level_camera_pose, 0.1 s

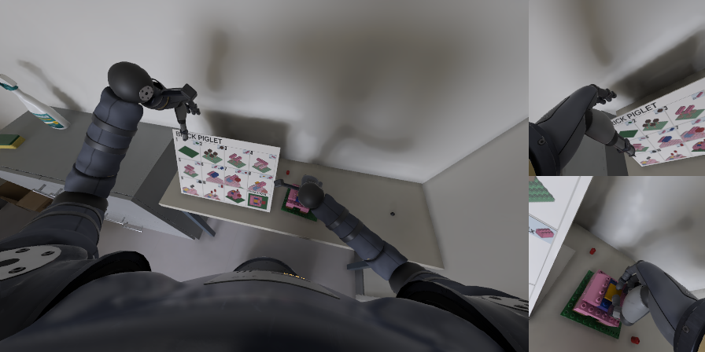R 156 653 317, 0 100 0, 37 0 93, 4, tips 17 32 105, 19 57 105, 6 43 73, -10 41 65, -21 39 58. L -237 397 440, 0 100 0, -9 0 -100, 96, tips 15 12 123, 21 -106 124, 4 -106 125, -13 -107 122, -28 -104 102. Base. Camera 1508, 0 85 52, 100 0 0
R539663329500600500537500593004t500500500i500500500m500500500r500500500l500500500 L441599360500600500491500400096t500500500i500500500m500500500r500500500l500500500 B500500500

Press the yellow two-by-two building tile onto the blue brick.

Rt501501501i500502502m500500502r500500501l500500502
